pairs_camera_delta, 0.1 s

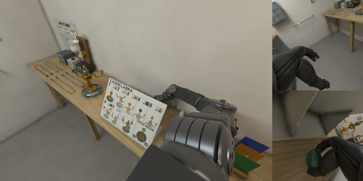R 147 119 852, 1 62 78, -100 -2 4, 47, tips 13 9 105, 20 68 105, 6 69 105, -8 34 50, -18 33 45. L -461 446 246, 16 58 80, 80 39 -45, 65, tips 13 -1 105, 20 -78 106, 5 -78 105, -8 -34 55, -18 -33 50. Base. Head -53 41. Camera 1519, 0 -75 -66

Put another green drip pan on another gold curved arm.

R: position x=+0 y=-7 z=-6 rotation rx=-0.2 ry=-0.1 rz=+0.1 grip=-15 thumb thumb_x=+1 thumb_y=+15 thumb_z=-2 index index_x=-1 index_y=-8 index_z=-1 middle middle_x=+0 middle_y=-8 middle_z=-2 ring ring_x=+0 ring_y=+0 ring_z=-1 little little_x=+0 little_y=+0 little_z=-1 | L: position x=+0 y=+0 z=+0 grip=-1 thumb thumb_x=+0 thumb_y=+0 thumb_z=+0 index index_x=+0 index_y=+1 index_z=+0 middle middle_x=+0 middle_y=+0 middle_z=+0 ring ring_x=+0 ring_y=+0 ring_z=+0 little little_x=+0 little_y=+0 little_z=+0 | base forward=+0 left=+0 turn_left=+0.0
